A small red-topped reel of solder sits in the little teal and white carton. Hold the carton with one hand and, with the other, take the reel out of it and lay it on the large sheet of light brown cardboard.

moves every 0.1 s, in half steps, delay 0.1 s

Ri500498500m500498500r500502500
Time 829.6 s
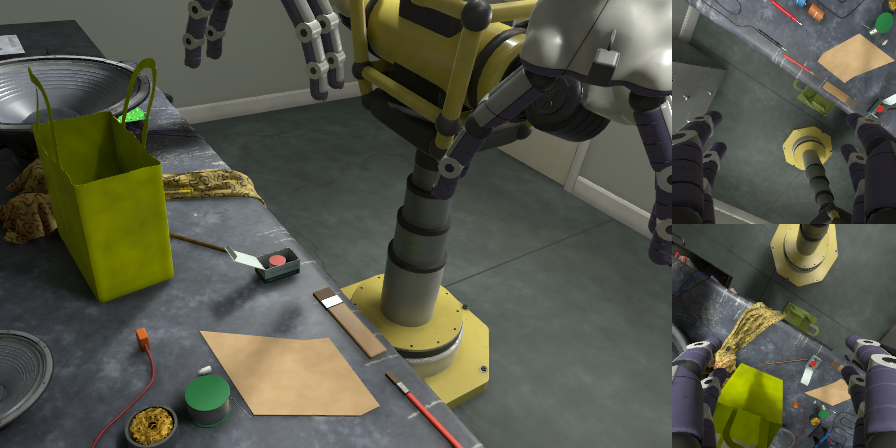C534 R475576468500600500590500457202t529383735i529616735m471616735r471384735e444514580 L566579381500600500410500543202t530617735i529383735m471383735r471617735e678516408

Ri500496500m500496500r500504500
Ri500482505m500482505r500518505
Ri500482505m500482505r500518505
Ri500482505m500482505r500518505
Ri500482504m500482504r500518504
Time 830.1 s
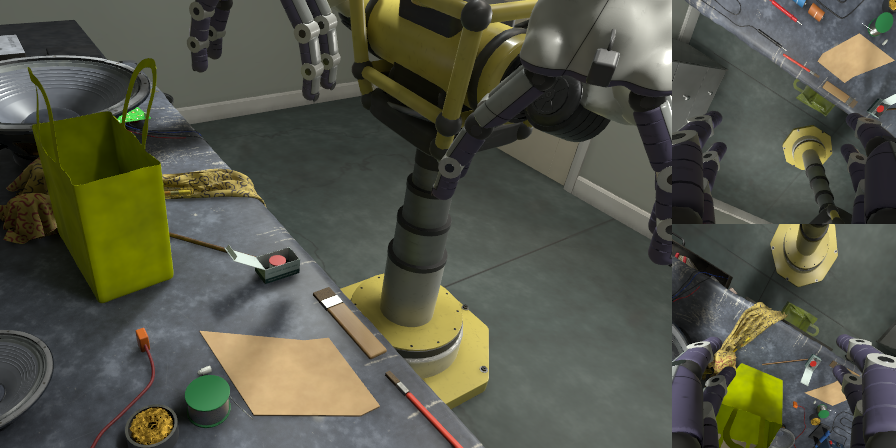C534 R475576468500600500590500457191t529383735i529600739m471600739r471400739e444514580 L566579381500600500410500543202t530617735i529383735m471383735r471617735e678516408

Ri500482503m500485502r500518503
Ri500482502m500488501r500517502
Ri500482502m500492500r500512501
Ri500482501m500493500r500509500
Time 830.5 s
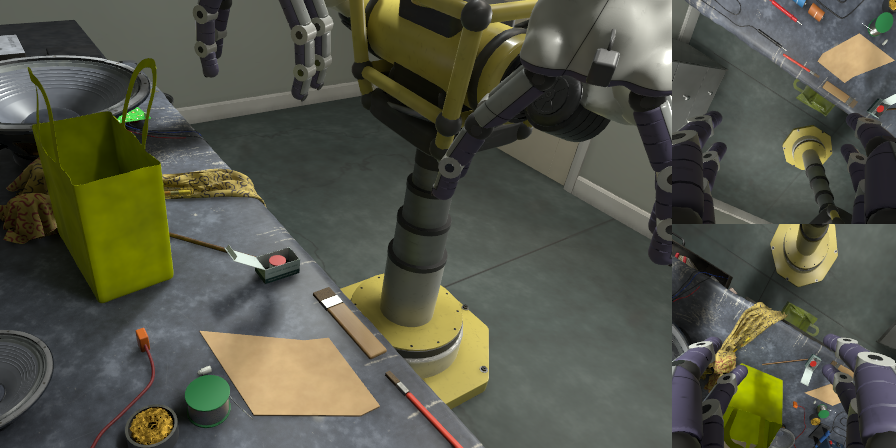C534 R475576468500600500590500457170t529383735i529578743m471582742r471421742e444514580 L566579381500600500410500543202t530617735i529383735m471383735r471617735e678516408

Ri500482500m500493499r500507499
Ri500482500m500494499r500506499
Ri500482499m500494499r500506499
Ri500482498m500494499r500506499 Lt500499500i500501500m500501500r500499500
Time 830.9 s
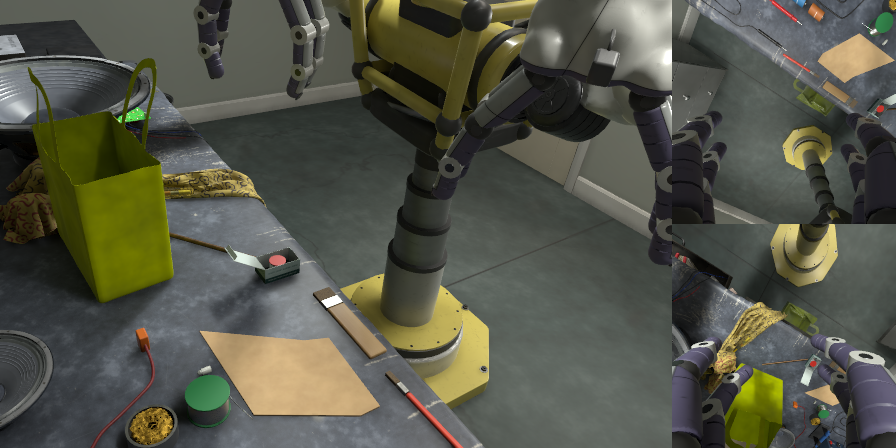C534 R475576468500600500590500457148t529383735i529557743m471574741r471430742e444514580 L566579381500600500410500543202t530617735i529383735m471383735r471617735e678516408

R499504498501504497500i500482498m500494499r500506499 L494504501500498500500t500488500i500512500m500512500r500488500
R498508496501510493500i500483497m500494499r500506499 L486512502497494499500
R497514493500514489500i500483496m500495498r500505498 L477518503497490499500t500490500i500511500m500511500r500489500
R494516492500518485500i500483496m500495498r500505498 L471522504497490499500t500494500i500511500m500511500r500489500
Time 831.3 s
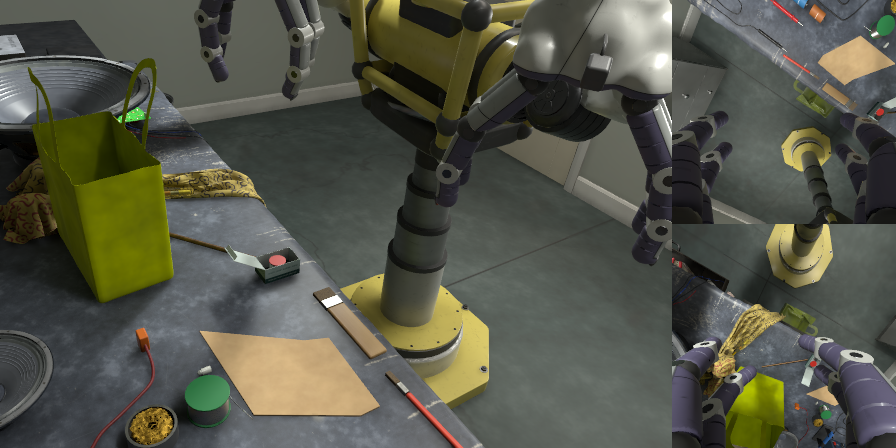C534 R475577467503600501588497453127t529383734i529535740m471567739r471437740e443515579 L564581381501600499408501540185t530605735i529395735m471395735r471605735e677515409

R496518491499522483500i500483495m500495498r500505498 L469524505497488499500t500495500i500511500m500511500r500489500
R496520491499522483500i500484494m500494498r500505498 L467526504496488500500t500494500i500511500m500511500r500489500
R497520493499520483500i500484494m500494498r500505498e477520508 L469522505496488500500t500493500i500511500m500511500r500489500
R499518492499520483500i500484493m500494498r500505498 L471520504496490500500t500492500i500511500m500511500r500489500
